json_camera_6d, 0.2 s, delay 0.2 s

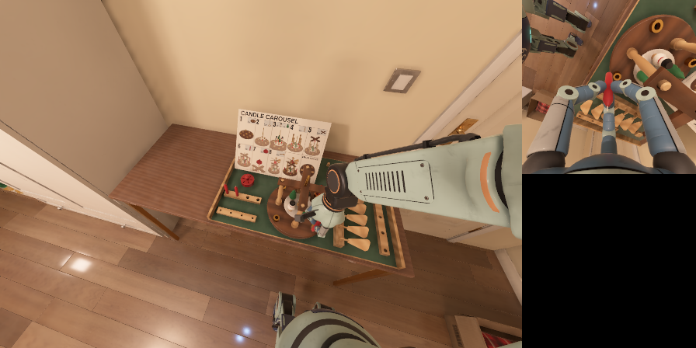R 183 160 562, -1 59 81, 19 -79 58, 9, tips 0 -13 146, 10 5 146, -11 6 146. Base. Camera 744, 0 -59 -80
{"arm": {"position": [0.183, 0.160, 0.562], "rotation": [-0.982, -0.154, 0.106, 0.187, -0.792, 0.582], "gripper": 0.009, "thumb": [0.000, -0.013, 0.146], "index": [0.010, 0.005, 0.146], "middle": [-0.011, 0.006, 0.146]}, "base": [0.000, 0.000, 0.000]}

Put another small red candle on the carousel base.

{"arm": {"position": [0.217, 0.163, 0.636], "rotation": [-0.998, -0.047, 0.048, 0.066, -0.804, 0.591], "gripper": 0.000, "thumb": [0.000, -0.006, 0.142], "index": [-0.001, -0.001, 0.140], "middle": [-0.002, 0.000, 0.141]}, "base": [0.000, 0.000, 0.000]}
